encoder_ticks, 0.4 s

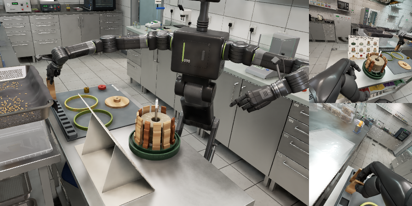R joints 76 64 -77 46 44 -89 110, 425 -747 149, 11 -14 -98, -55 -84 5, 7, tips 15 34 125, 24 55 126, 6 56 125, -10 40 66, -21 39 60. L joints 83 75 -75 86 138 -71 -8, 431 316 293, -35 -62 -71, -87 49 0, 43, tips 15 -7 124, 15 -86 125, 6 -44 74, -10 -40 66, -22 -39 59. Torso joints 370. Base. Camera 1427 405 741, -81 -38 -45, -45 89 5
2914,2779,1170,2573,2554,1041,3296,7,15,34,125,24,55,126,6,56,125,-10,40,66,-21,39,60,2988,2902,1191,3032,3615,1235,1956,43,15,-7,124,15,-86,125,6,-44,74,-10,-40,66,-22,-39,59,370,0,0,2048

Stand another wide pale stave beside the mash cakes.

2952,2827,1188,2676,2543,991,3264,0,17,57,116,22,44,121,5,48,120,-10,40,63,-21,39,58,2988,2903,1191,3032,3615,1234,1956,43,15,-7,124,15,-86,125,6,-44,74,-10,-40,66,-21,-39,59,370,0,0,2048
